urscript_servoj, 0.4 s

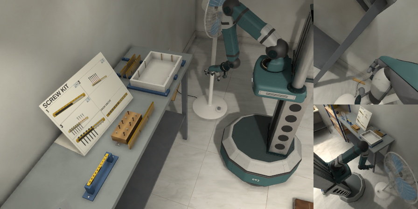R joints 22 54 142 -64 -4, 417 -128 620, 15 -11 -98, 94 -31 17, 32, tips 16 15 108, 16 79 109, 6 43 74. Torso joints 505. Base. Camera 205 1361 1837, 29 -65 -70, -94 -33 -8
servoj([0.3785, 0.9453, 2.4858, -1.1129, -0.0767])
rq_move(171)
set_thumb([0.016, 0.015, 0.108])
set_index([0.016, 0.079, 0.109])
set_middle([0.006, 0.043, 0.074])
set_torso([0.505])
set_base([0.000, 0.000, 0.0000])

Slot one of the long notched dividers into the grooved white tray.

servoj([0.3782, 0.9239, 2.4962, -1.1020, -0.0765])
set_thumb([0.015, 0.014, 0.108])
set_middle([0.006, 0.044, 0.075])
set_torso([0.460])
set_base([0.000, 0.000, 0.0006])
